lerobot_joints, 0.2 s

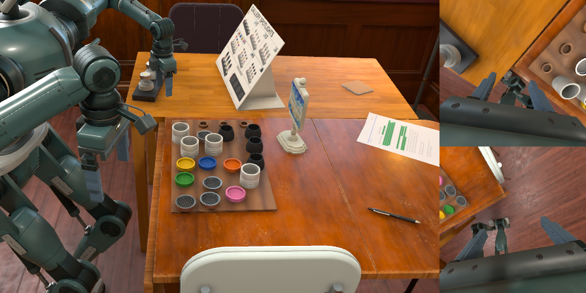R joints 110 67 -83 106 -75 111 -137, 400 -330 319, 1 0 -100, 0 -100 0, 110. L joints 91 99 -101 134 83 -83 77, 274 381 112, 0 1 -100, 66 -75 0, 67. Torso joints 338. Base. Camera 693 -911 838, -13 80 -58, 98 20 5
{"right_j1.pos": 109.6, "right_j2.pos": 66.7, "right_j3.pos": -82.9, "right_j4.pos": 106.4, "right_j5.pos": -75.1, "right_j6.pos": 111.1, "right_j7.pos": -137.0, "right_grip.pos": 100, "left_j1.pos": 90.7, "left_j2.pos": 99.1, "left_j3.pos": -100.5, "left_j4.pos": 134.5, "left_j5.pos": 82.6, "left_j6.pos": -83.0, "left_j7.pos": 77.3, "left_grip.pos": 61, "t1.pos": 337.9, "forward.pos": 0.0, "left.pos": 0.0, "turn_left.pos": 0.0}

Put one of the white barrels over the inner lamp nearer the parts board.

{"right_j1.pos": 109.5, "right_j2.pos": 66.7, "right_j3.pos": -82.9, "right_j4.pos": 106.4, "right_j5.pos": -75.1, "right_j6.pos": 111.1, "right_j7.pos": -137.0, "right_grip.pos": 100, "left_j1.pos": 89.2, "left_j2.pos": 87.9, "left_j3.pos": -100.6, "left_j4.pos": 133.7, "left_j5.pos": 81.9, "left_j6.pos": -81.5, "left_j7.pos": 97.2, "left_grip.pos": 61, "t1.pos": 337.9, "forward.pos": -0.1, "left.pos": 0.0, "turn_left.pos": 0.0}
